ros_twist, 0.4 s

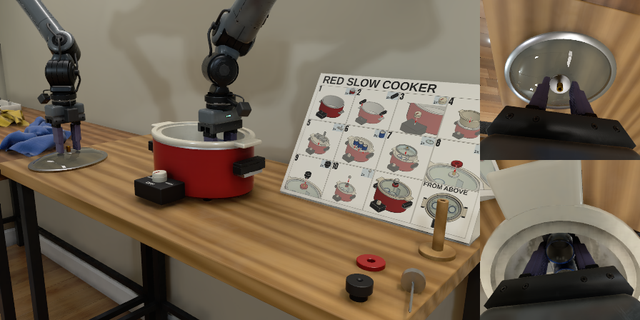R 349 -196 75, 0 0 -100, -100 -5 0, 48. L 213 300 43, 0 0 -100, 100 5 0, 40. Base. Camera -361 -991 369, 67 69 -26, 72 -70 0

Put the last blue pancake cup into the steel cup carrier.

right_twist: {linear: {x: 0.000, y: 0.000, z: 0.000}, angular: {x: 0.00, y: 0.00, z: 0.00}}
right_gripper: {position: 0.060}
left_twist: {linear: {x: 0.000, y: 0.000, z: 0.000}, angular: {x: 0.00, y: 0.00, z: 0.00}}
left_gripper: {position: 0.000}
cmd_vel: {linear: {x: 0.000, y: 0.000}, angular: {z: 0.000}}
